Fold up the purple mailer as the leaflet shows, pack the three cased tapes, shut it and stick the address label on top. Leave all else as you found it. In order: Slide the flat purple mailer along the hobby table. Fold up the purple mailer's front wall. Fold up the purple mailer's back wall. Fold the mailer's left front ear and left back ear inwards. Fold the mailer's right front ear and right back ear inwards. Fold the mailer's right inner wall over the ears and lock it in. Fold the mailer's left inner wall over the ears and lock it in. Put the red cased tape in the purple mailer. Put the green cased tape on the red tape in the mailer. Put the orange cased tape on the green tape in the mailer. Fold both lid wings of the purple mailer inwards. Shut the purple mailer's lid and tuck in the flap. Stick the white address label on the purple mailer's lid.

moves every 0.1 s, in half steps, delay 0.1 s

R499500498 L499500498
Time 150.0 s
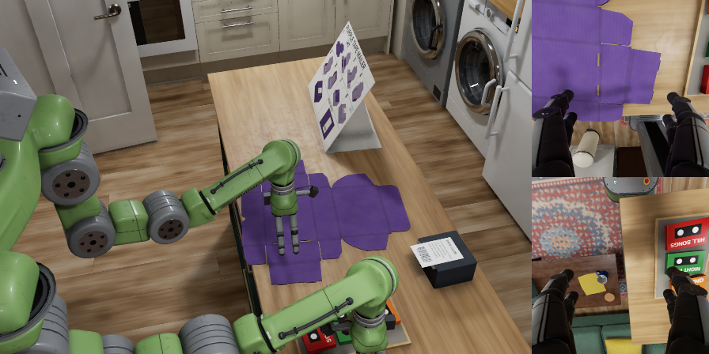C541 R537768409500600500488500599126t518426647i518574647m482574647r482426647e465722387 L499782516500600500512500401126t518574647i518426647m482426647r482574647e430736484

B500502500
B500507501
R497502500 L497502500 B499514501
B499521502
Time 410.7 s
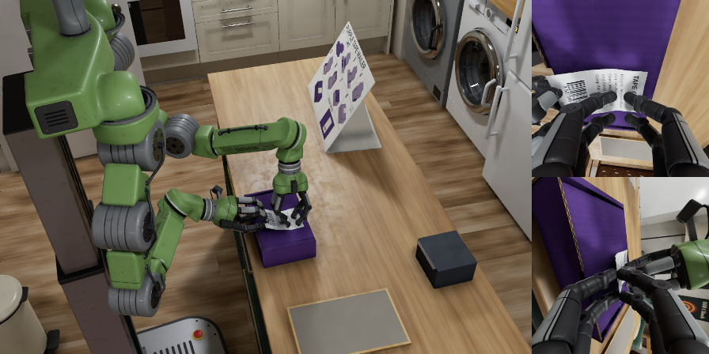C541 R484786532587544523545411501000t518489646i518503643m482505644r482493646e420752437 L504789533499596474597507524008t518512645i518487645m482485646r482515646e432739561

Rt500499500i500501500m500501500r500499500 Lt500509504
Rt500498500i500502500m500502500r500498500 Lt501509504i500494503
Rt500498499i500502499m500502500r500498499 Lt501510505
Rt500497499i500503500m500503500r500497499 Lt501511505i500493503
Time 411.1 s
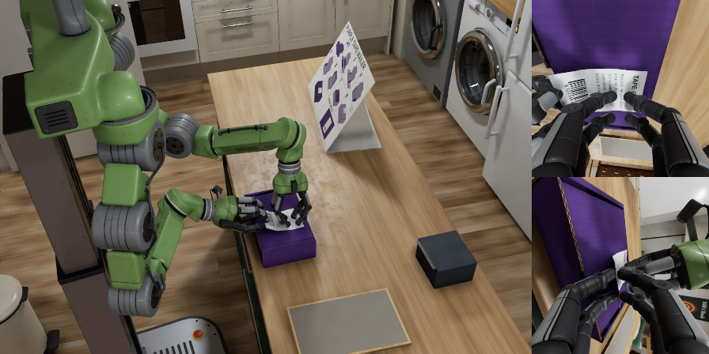C541 R484786532587544523545411501001t518487646i518504644m482507644r482490646e420752437 L504789533499596474597507524008t518512645i518487646m482485646r482515646e432739561

Rt500493500i500511502m500509501r500491500 Lt500512505
Rt500492501i500512503m500509502r500490501 Li500493503
Rt500493501i500510503m500508502r500491501 Lt500513505i500492503
Ri500506501m500505501r500493500 Lt500514505
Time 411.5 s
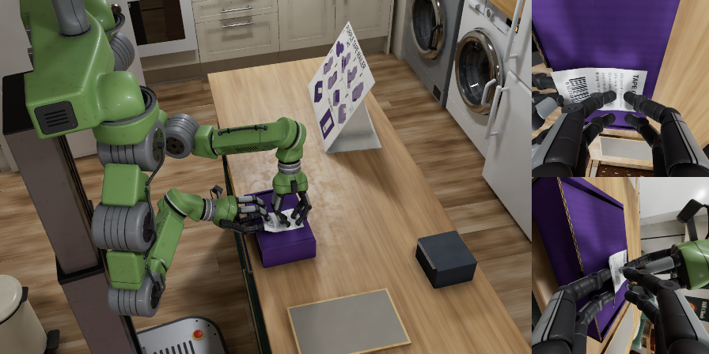C541 R484785532587544523545411501020t518479646i518515646m482516646r482483646e420752437 L504789533499596474597507524009t518512645i518486647m482485646r482515646e432739561

Rt501497500r500493500 Lt500515505
Ri500502500
Rt500503499i500495499m500495499r500502499 Lt500516505i500492502
Rt500509497i500488496m500489496r500510497
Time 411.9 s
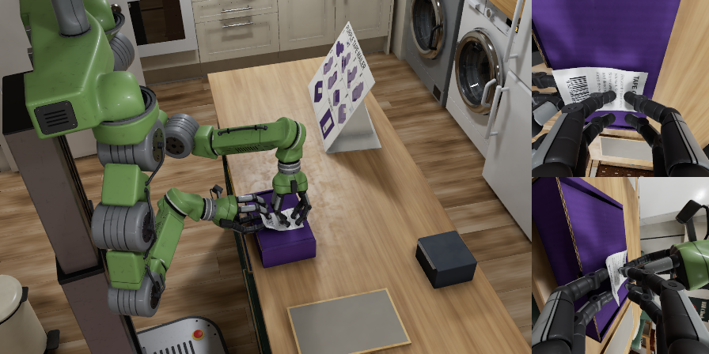C541 R484785532587544523545411501025t519477646i518518646m482518646r482482646e420752438 L504789533499596474597507524010t518512646i518486647m482485646r482515646e432739561

Rt500513496i500483494m500483494r500515495 Lt501517505
Rm500487495 Lt501518505
Rt500506498i500494498m500494498r500508497 Li500491502
R501502494t500501501i500502502m500501502r500502500 Lt500518505
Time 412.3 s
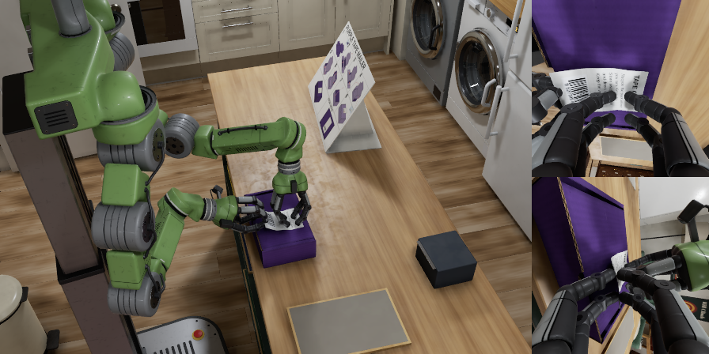C541 R484786532587544523545411501000t519487644i518502641m482505642r482491643e420752438 L504789532499596474597507524010t519513646i518487646m482485646r482515646e432739561

R495502494t500499501i500506503m500503502r500500501
R491502492t500499501i500506503m500503502r500499501 Li500490503
R490502493i500504503m500503502 Li500490503
R487500492m500503502r500501500
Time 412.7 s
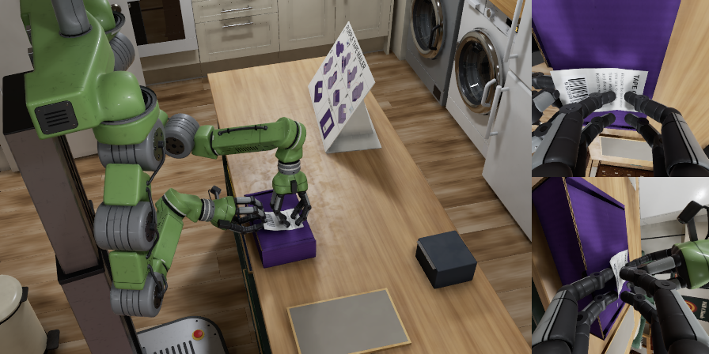C541 R483786532587544523545411501008t518483646i518508644m482508644r482487647e422752437 L504789532499596474597508524010t519512645i518485646m482485646r482515646e432739561

R484500492i500502501r500502499 Lt500519506
R486500491t500496501i500510501m500510501r500496498 Li500491503
R490502493i500510501r500493500 Lt500519506
Rm500508501 Li500499500
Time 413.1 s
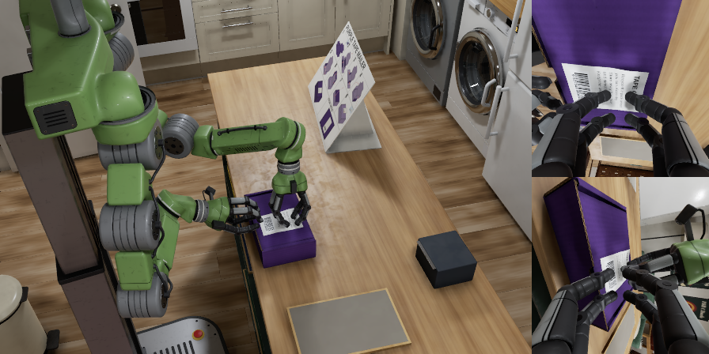C541 R479785531587544523545411501017t518482646i518515646m482516646r482484646e426751435 L503789532500596474597507524020t518514646i518478648m482485646r482515646e432739561

Li500501500
R508504497 L506504498500500500500t501517505i500503500
Li500504500
Lt501512503i500506499
